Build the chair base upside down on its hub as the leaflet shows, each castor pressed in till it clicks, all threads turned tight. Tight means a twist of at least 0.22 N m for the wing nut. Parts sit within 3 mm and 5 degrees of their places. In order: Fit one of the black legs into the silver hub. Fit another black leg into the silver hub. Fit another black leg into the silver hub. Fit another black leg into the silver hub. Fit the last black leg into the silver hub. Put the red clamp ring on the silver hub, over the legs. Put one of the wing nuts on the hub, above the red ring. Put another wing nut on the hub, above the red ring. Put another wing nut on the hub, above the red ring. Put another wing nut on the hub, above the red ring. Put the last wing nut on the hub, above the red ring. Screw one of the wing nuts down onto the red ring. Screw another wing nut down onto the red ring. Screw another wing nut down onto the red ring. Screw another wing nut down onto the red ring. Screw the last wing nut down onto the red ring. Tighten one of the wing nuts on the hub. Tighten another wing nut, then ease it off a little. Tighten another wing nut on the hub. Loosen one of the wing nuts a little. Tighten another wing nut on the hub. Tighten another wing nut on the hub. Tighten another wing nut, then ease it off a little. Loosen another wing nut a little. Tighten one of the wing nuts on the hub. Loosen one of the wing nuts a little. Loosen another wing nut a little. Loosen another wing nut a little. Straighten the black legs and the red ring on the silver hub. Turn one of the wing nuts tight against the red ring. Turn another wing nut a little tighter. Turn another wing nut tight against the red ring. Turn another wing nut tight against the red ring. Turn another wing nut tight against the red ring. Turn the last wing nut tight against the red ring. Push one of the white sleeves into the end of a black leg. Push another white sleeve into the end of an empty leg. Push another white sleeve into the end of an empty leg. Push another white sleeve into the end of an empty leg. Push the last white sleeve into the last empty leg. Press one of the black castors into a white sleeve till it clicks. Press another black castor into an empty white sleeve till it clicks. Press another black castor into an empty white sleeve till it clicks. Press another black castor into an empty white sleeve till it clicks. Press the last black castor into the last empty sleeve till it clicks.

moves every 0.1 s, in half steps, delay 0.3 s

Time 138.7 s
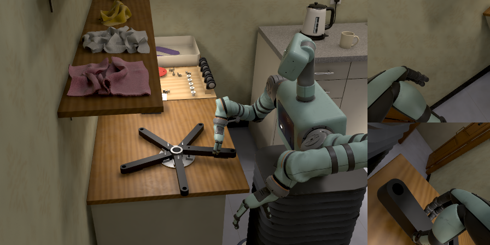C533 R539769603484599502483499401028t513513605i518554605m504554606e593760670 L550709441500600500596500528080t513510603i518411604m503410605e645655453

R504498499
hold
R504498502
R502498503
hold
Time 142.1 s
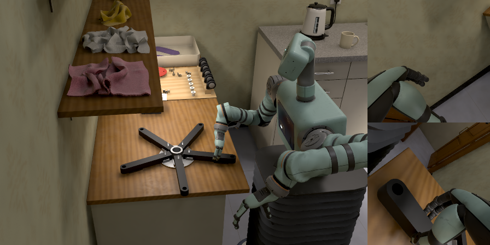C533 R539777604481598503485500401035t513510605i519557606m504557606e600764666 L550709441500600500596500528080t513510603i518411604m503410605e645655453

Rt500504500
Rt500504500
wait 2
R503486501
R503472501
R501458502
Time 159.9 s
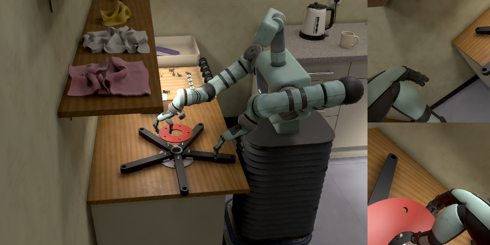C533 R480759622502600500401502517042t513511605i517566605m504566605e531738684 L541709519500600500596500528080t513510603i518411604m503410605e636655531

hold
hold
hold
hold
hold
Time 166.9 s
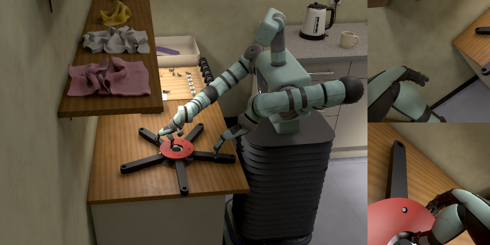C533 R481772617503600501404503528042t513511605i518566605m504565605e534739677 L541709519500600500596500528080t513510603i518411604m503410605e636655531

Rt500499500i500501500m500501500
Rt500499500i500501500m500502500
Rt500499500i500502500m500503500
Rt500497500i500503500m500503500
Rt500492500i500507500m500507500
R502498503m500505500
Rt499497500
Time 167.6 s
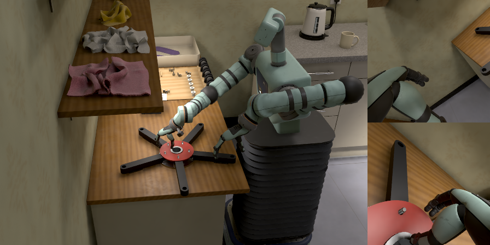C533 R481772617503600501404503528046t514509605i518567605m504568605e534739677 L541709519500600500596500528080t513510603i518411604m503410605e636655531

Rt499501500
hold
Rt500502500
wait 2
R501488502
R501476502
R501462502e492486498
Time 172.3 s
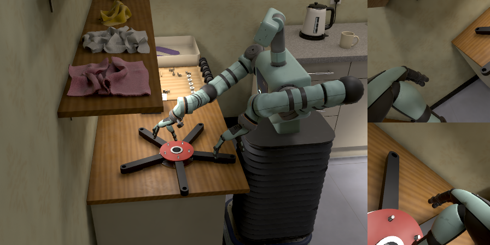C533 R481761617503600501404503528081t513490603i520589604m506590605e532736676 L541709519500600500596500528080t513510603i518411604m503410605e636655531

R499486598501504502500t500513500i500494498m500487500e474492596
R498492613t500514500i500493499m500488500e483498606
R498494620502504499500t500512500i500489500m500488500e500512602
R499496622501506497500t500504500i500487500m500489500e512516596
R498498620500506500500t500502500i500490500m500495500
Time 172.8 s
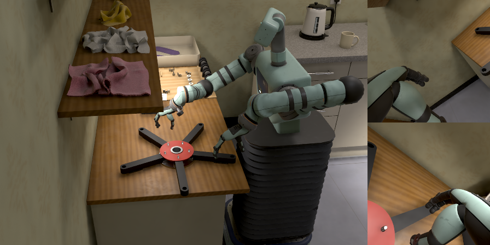C533 R480756636501600500405501530050t513510604i520574605m506572605e529737692 L541709519500600500596500528080t513510603i518411604m503410605e636655531

R496498622t500502500i500496500m500497500
R497498623502504499500t500501500i501500500
R497498623502506499500t501510498i500496499m500494499
R496498622500506500500t500502500i500499500m500499500
R498498620500504500500t501510498i499495500m499495499
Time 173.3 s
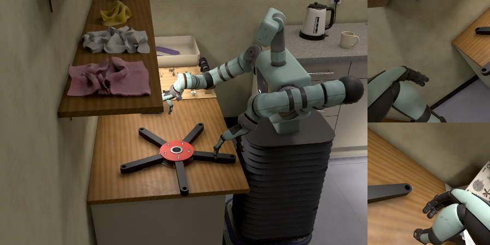C533 R479756670501600500406501533029t513519604i520561605m506560605e533741720 L541709519500600500596500528080t513510603i518411604m503410605e636655531

R498498620503504501500t500496501i500500501m500502501
R497496619501504502500e550492565
R497498619500506500500t499494501e554496558
R499498619e552488554
R499498619501504502500
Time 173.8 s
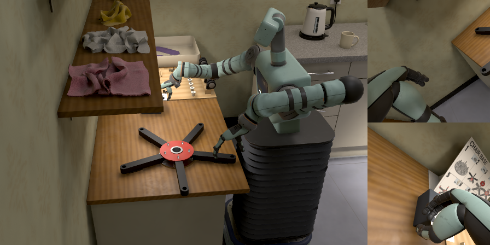C533 R478756703501600500407501537021t513524604i520558605m505557605e545738745 L541709519500600500596500528080t513510603i518411604m503410605e636655531

R497498619501506502500
R498498618
R498502618501504502500
R499516615501506502500
R499532608
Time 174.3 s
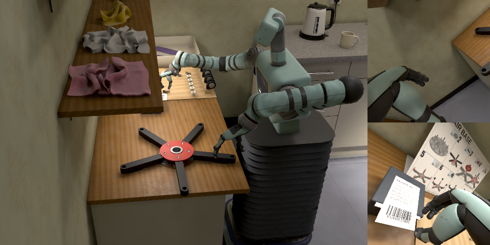C533 R477756733501600499409501541026t513520604i520558606m506559605e560735760 L541709519500600500596500528080t513510603i518411604m503410605e636655531

R498550586501504502500
R500560563
R501556533
R501546512
R501526502
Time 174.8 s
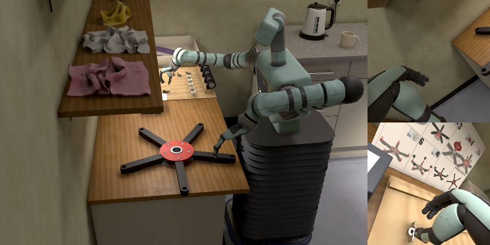C533 R476765765500600499410500545026t513520604i520558606m506559605e569733766 L541709519500600500596500528080t513510603i518411604m503410605e636655531

hold
hold
hold
hold
hold
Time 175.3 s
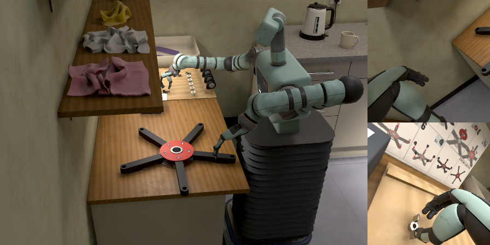C533 R476774768500600500411500545026t513520604i520558606m506559605e571736765 L541709519500600500596500528080t513510603i518411604m503410605e636655531

R501498497
hold
R501496497
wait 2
R503496501
R503484501500502500500
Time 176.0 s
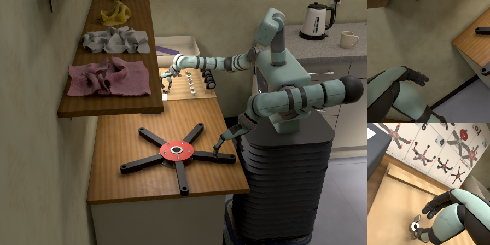C533 R476774767500600500411500545026t513520604i520558606m506559605e571737765 L541709519500600500596500528080t513510603i518411604m503410605e636655531

R503464501500504500500
R502454499500510500500
R502458499500520500500
R503472501500530500500
R503488501500540500500
R502494499500548500500
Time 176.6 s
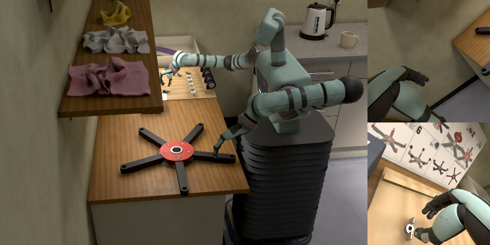C533 R476768767500600500413500548026t513520604i520558606m506559605e570734766 L541709519500600500596500528080t513510603i518411604m503410605e636655531

R504496499500556500500
R504498499502558499500
R503498501502552499500
R503506501500542500500
R503522498500532500500
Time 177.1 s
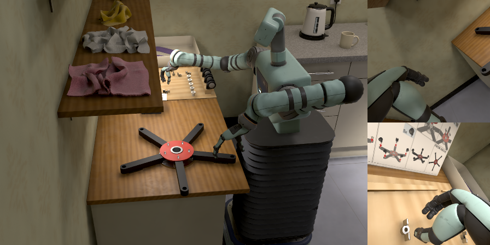C533 R476765767499600499439500580026t513520604i520558606m506559605e563736762 L541709519500600500596500528080t513510603i518411604m503410605e636655531

R503532501502520499500
R503538501502510499500
R502530499500504500500
R503512501501502502500
hold
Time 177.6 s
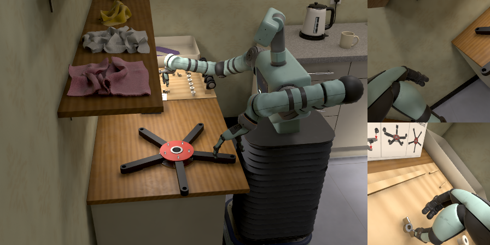C533 R477769768500600500472500596026t513520604i520558606m506559605e557740755 L541709519500600500596500528080t513510603i518411604m503410605e636655531

R502496499500500500500
hold
hold
R501508502500498500500
R501518502500496500500
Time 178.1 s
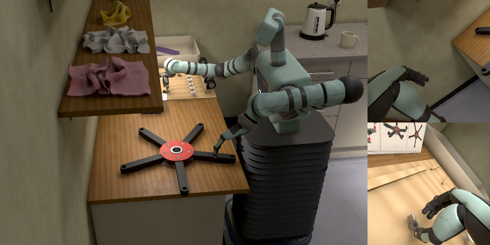C533 R477774767499600500474499597026t513520604i520558606m506559605e557742754 L541709519500600500596500528080t513510603i518411604m503410605e636655531

R501520502500496500500
R501518502500496500500
R501518502
R503516501
R502510499
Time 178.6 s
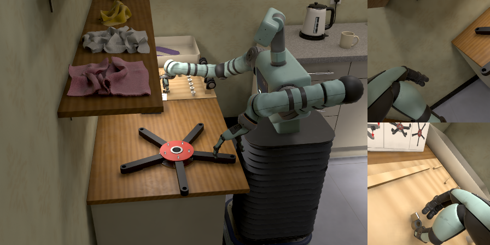C533 R476777768500600500472500596026t513520604i520558606m506559605e557742754 L541709519500600500596500528080t513510603i518411604m503410605e636655531

R502506499
R502502499
hold
hold
Rt500503500i500496500m500497500
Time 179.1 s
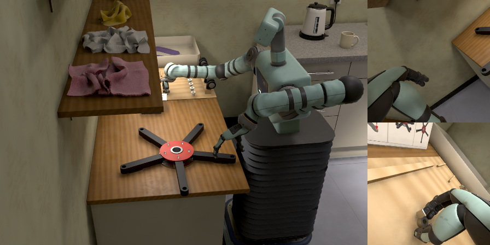C533 R476782768500600501471499596026t513520604i520558606m506559605e558743753 L541709519500600500596500528080t513510603i518411604m503410605e636655531

Rt500505500i500494500m500495500
Ri500494500m500494500
Rt500504500i500493500m500494500
Rt500504500i500493499m500494500
R502502499t500504500i500492499m500494500
Rt500502500i500492499m500499499
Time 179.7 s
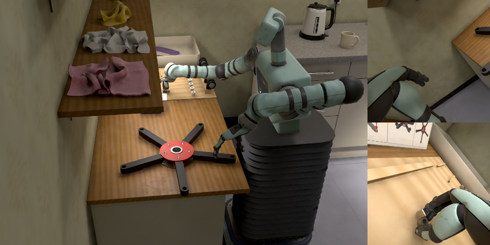C533 R476781768500600501471499596018t513524604i520555606m506554606e558743753 L541709519500600500596500528080t513510603i518411604m503410605e636655531

Ri499498499m500498499
Rt501507498i499497498m499496498
Rt501512497i498495498m499494498
Rt502513496
R501498502i499494498m500494498
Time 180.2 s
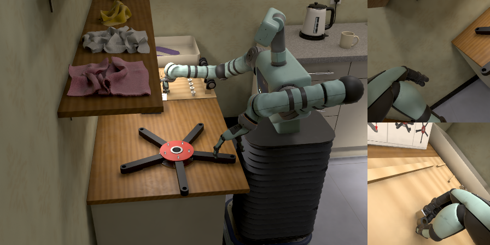C533 R476781768500600501471499596011t513526605i521549606m506550605e558743753 L541709519500600500596500528080t513510603i518411604m503410605e636655531

R501496502i499493498
R501488502t501512496
R503480501
R503472501
R502470499
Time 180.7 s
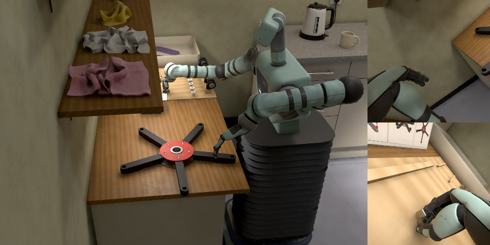C533 R476781768500600500471500596009t513527604i521549606m505549606e558743753 L541709519500600500596500528080t513510603i518411604m503410605e636655531

R502478499
hold
hold
hold
hold
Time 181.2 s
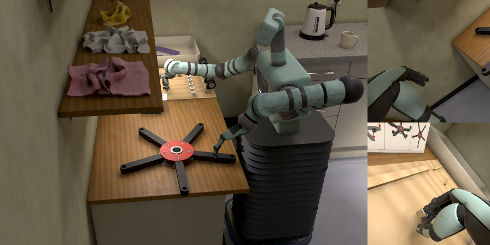C533 R476776768500600500471500596009t513527604i521549606m505549606e558742754 L541709519500600500596500528080t513510603i518411604m503410605e636655531

R503472498
R503446491500496500500
R504432471500490500500
R504426446500482500500
R505436419500474500500e485504486
R506452399499466498500e485510479
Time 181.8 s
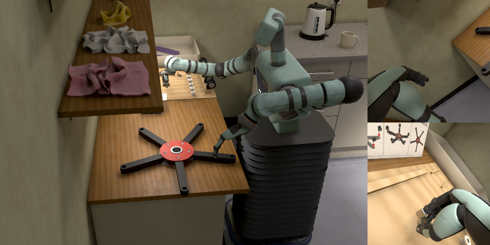C533 R477768766500600500469500595009t513527604i521549606m505549606e557741754 L541709519500600500596500528080t513510603i518411604m503410605e636655531

R506472389499462498500e485516471
R507488383500462500500e486520469
R508496381500460500500e485520467
R508498381499460498500e481516465
R509498382499460498500
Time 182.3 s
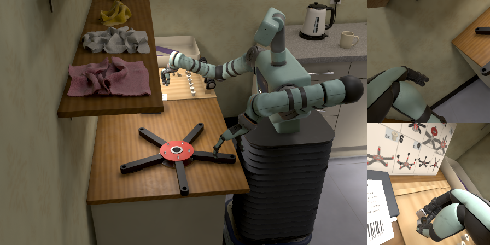C533 R478756741499600501443499582009t513527604i521549606m505549606e554743749 L541709519500600500596500528080t513510603i518411604m503410605e636655531

R509498382499460498500
R508498381500460500500
R508496381500460500500
R507496383497460499500
R507498383497460499500
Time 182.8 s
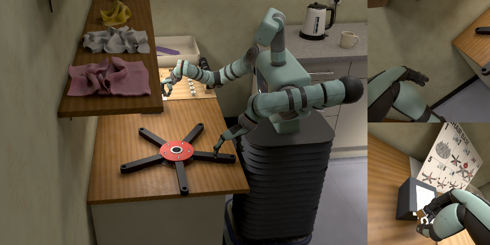C533 R479756708499600502416499555009t513527604i521549606m505549606e549748740 L541709519500600500596500528080t513510603i518411604m503410605e636655531

R509498382498460501500
R509496382498460501500e470488453
R510496384498460501500e469484451
R510498384498460501500e471486447
R507498383498460501500e472484444
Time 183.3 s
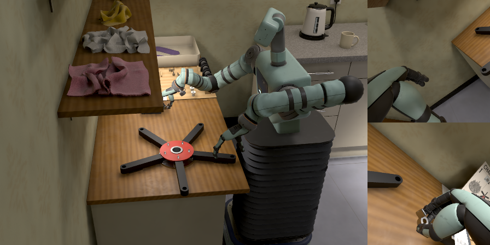C533 R481756675499600502402498520009t513527604i521549606m505549606e541749726 L541709519500600500596500528080t513510603i518411604m503410605e636655531

R507498383498460501500
R510504387497460499500
R509512392497462499500
R507524408498468501500
R506532431498476501500
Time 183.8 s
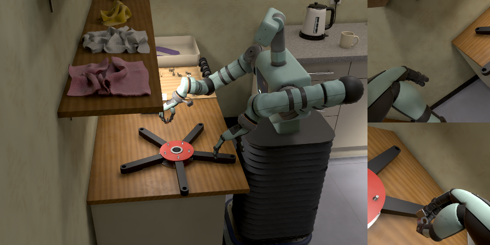C533 R483756643498600502402498482009t512527604i521549606m505549606e533744711 L541709519500600500596500528080t513510603i518411604m503410605e636655531

R505534458497484502500
R502532482
R502518496
R503504501
hold
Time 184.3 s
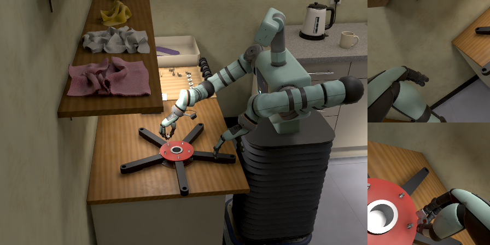C533 R484765623497600501408498460009t512527604i521549606m505549606e531742699 L541709519500600500596500528080t513510603i518411604m503410605e636655531

hold
Rt502512497i498492497m499493497
hold
R501496504
R502496506
hold
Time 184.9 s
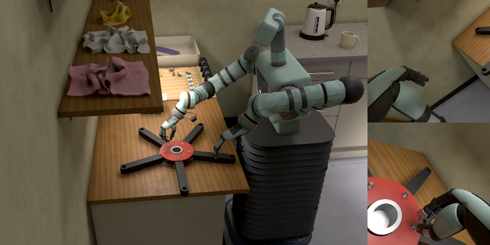C533 R484766622497600501408497460009t513527604i521549606m505549606e532743699 L541709519500600500596500528080t513510603i518411604m503410605e636655531

hold
hold
R501504502503496498500
R501512502505492497500
R501510502503492498500
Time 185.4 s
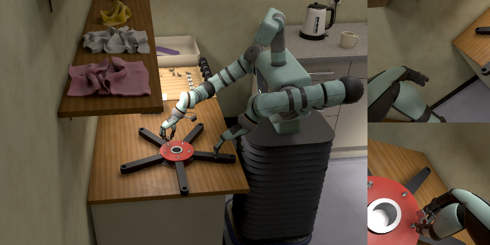C533 R484766623497600500408497460009t513527605i520548605m505548605e532743700 L541709519500600500596500528080t513510603i518411604m503410605e636655531

R501504502503494498500
R501500502
hold
hold
R503498501
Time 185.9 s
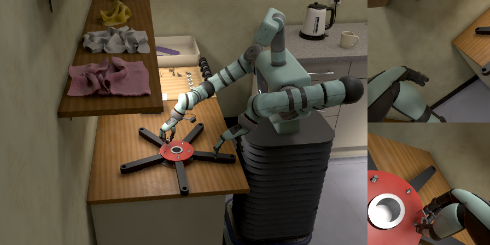C533 R484769623499600504411501455009t513527605i520548605m505548605e532743700 L541709519500600500596500528080t513510603i518411604m503410605e636655531

R503500501
R501502502
R501504502
R501504502
R502506503
R502504503
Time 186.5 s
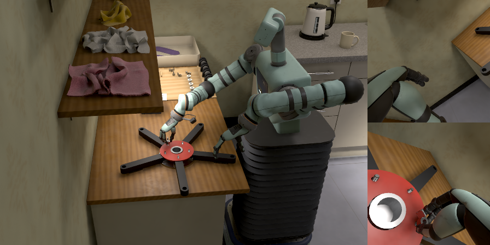C533 R484770623499600504411501455009t513527605i520548605m505548605e532743699 L541709519500600500596500528080t513510603i518411604m503410605e636655531

R501502502
hold
hold
hold
Rt501510497i498495498m500496498
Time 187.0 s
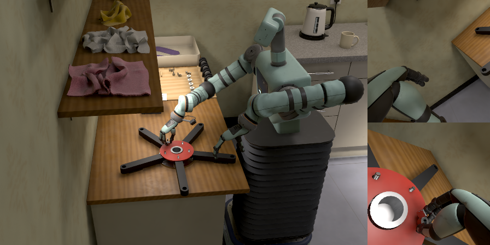C533 R484772623499600504411501455009t513527605i520548605m505548605e532744699 L541709519500600500596500528080t513510603i518411604m503410605e636655531

Rt500503499i499498499m500499499
Rt500499500i500501500m500501500
Rt500499500i501501500m500501500
Rt500498500i500502500m500502500
Rt500498500i500502500m500502500
Rt500495500i500506500m500507500
Rt500493500i500509500m500509500
Rt500495500
Rm501504500
hold
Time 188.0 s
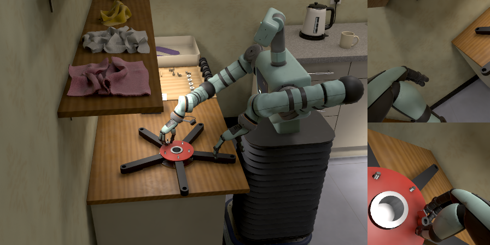C533 R484772623499600504411501455017t512523605i520553606m505553605e532744699 L541709519500600500596500528080t513510603i518411604m503410605e636655531

hold
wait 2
R504484502
R504468502
R501450502
R501438502e481472494
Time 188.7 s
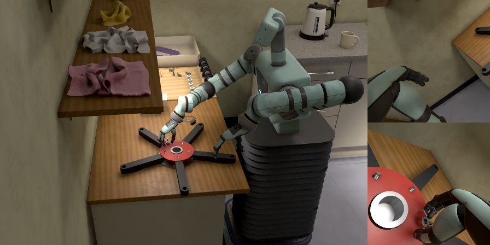C533 R484772623499600504411501455030t512518605i520560606m506560605e532744699 L541709519500600500596500528080t513510603i518411604m503410605e636655531

R501440502
R501452502
R501474502
hold
R504496502
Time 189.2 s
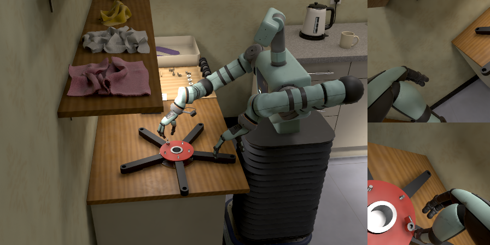C533 R484761623499600504411501455030t512518605i520560606m506560605e529739698 L541709519500600500596500528080t513510603i518411604m503410605e636655531

hold
hold
B500493500
B500482500
B501470500
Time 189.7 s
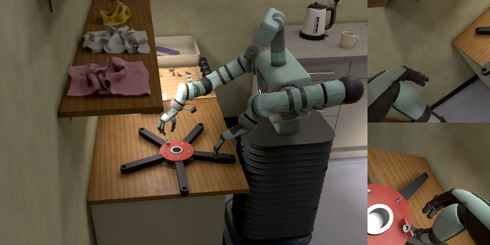C533 R484756623499600504411501455030t512518605i520560606m506560605e528737698 L541709519500600500596500528080t513510603i518411604m503410605e636655531

B501458500
B501449500
R500496507 B501443500
B501440500
B501439500
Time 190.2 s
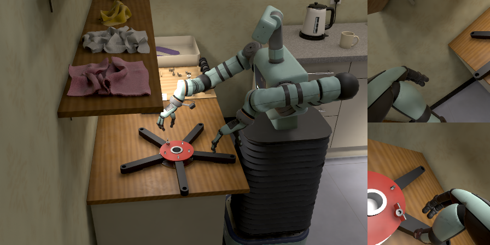C533 R482756635499600504411501455030t512518605i520560606m506560605e527738711 L540709531500600500596500528080t513510603i518411604m503410605e635654544

B501441500
B501446500
B501453500
B500463500
B500474500
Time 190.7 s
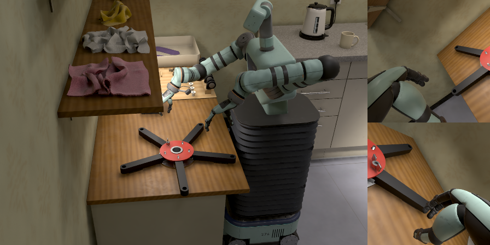C533 R478756668499600504411501455030t512518605i520560606m506560605e523737743 L535709564500600500596500528080t513510603i518411604m503410605e631655576

B500486500
hold
hold
hold
hold
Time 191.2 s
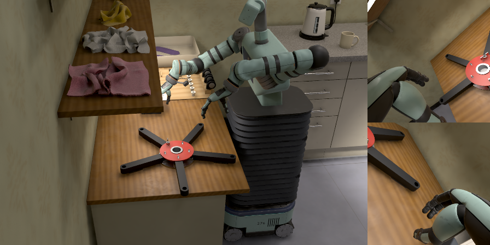C533 R476756687499600503411501455030t512518605i520560606m506560605e521737761 L533708583500600499596500528080t513510603i518411604m503410605e629655594

hold
hold
hold
hold
R504496524t500502500i500499500m500499500
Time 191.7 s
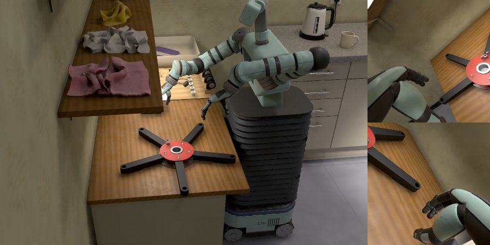C533 R476756686499600504411501455030t512518605i520560606m506560605e521737761 L533709582500600500596500528080t513510603i518411604m503410605e629655594

R506496552
R507498578
R508498596499502498500
R507498609
R508496618
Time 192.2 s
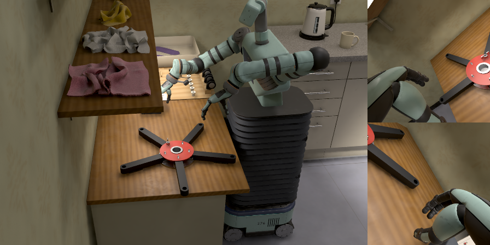C533 R477756691499600504411501455028t512519605i520560605m506559605e521739766 L533709582500600500596500528080t513510603i518411604m503410605e629655594

R510496621500502500500
R510498621
R510498621
R509498622499500498500
R509498622499502498500e565490584
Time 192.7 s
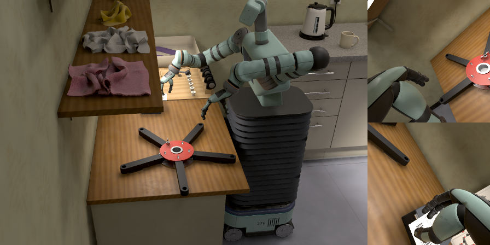C533 R479756721499600503410500456027t512520605i520559605m506559605e529742792 L533709582500600500596500528080t513510603i518411604m503410605e629655594

R509498620e568488575
R509498620e571482568
R509498620e571480561
R510498621499502498500e569480552
R509498620e565482542
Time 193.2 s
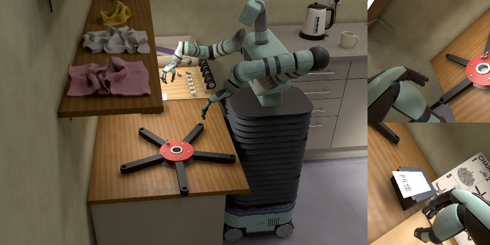C533 R481756754499600502410500457027t512520605i520559605m506559605e547739817 L533709582500600500596500528080t513510603i518411604m503410605e629655594

R509498620e561484533
R509498620500502500500e554488526
R509498620e547490519
R510502617e538494513
R510516614502502499500e529502504
